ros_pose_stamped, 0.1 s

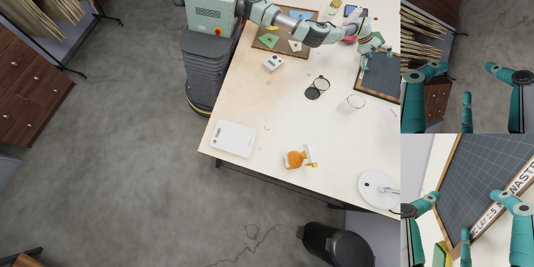R 55 -958 799, -11 -76 -64, 9 63 -77, 98, tips 0 -60 147, 50 24 147, -49 24 147. L 343 568 889, 28 74 -61, 70 -59 -40, 73, tips 0 45 146, 39 -22 146, -39 -22 146. Base. Camera -946 -336 1625, 30 19 -94, 35 -93 -8
right_pose: {position: {x: 0.0546, y: -0.9579, z: 0.7989}, orientation: {x: -0.063, y: -0.902, z: 0.426, w: 0.033}}
right_gripper: {position: 0.0976}
right_thumb: {thumb_x: 0.0000, thumb_y: -0.0602, thumb_z: 0.1466}
right_index: {index_x: 0.0503, index_y: 0.0237, index_z: 0.1472}
right_middle: {middle_x: -0.0494, middle_y: 0.0235, middle_z: 0.1467}
left_pose: {position: {x: 0.3433, y: 0.5680, z: 0.8888}, orientation: {x: -0.846, y: -0.302, z: -0.284, w: 0.336}}
left_gripper: {position: 0.0732}
left_thumb: {thumb_x: 0.0000, thumb_y: 0.0445, thumb_z: 0.1465}
left_index: {index_x: 0.0389, index_y: -0.0222, index_z: 0.1465}
left_middle: {middle_x: -0.0386, middle_y: -0.0223, middle_z: 0.1464}
base: {forward: 0.0000, left: 0.0000, turn_left: 0.000}

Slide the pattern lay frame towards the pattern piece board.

right_pose: {position: {x: 0.0571, y: -0.9453, z: 0.7934}, orientation: {x: -0.054, y: -0.909, z: 0.413, w: 0.025}}
right_gripper: {position: 0.1305}
right_index: {index_x: 0.0638, index_y: 0.0511, index_z: 0.1407}
right_middle: {middle_x: -0.0589, middle_y: 0.0520, middle_z: 0.1413}
left_pose: {position: {x: 0.3433, y: 0.5681, z: 0.8889}, orientation: {x: -0.846, y: -0.302, z: -0.284, w: 0.336}}
left_gripper: {position: 0.0735}
left_thumb: {thumb_x: 0.0000, thumb_y: 0.0437, thumb_z: 0.1462}
left_index: {index_x: 0.0392, index_y: -0.0223, index_z: 0.1465}
left_middle: {middle_x: -0.0388, middle_y: -0.0225, middle_z: 0.1464}
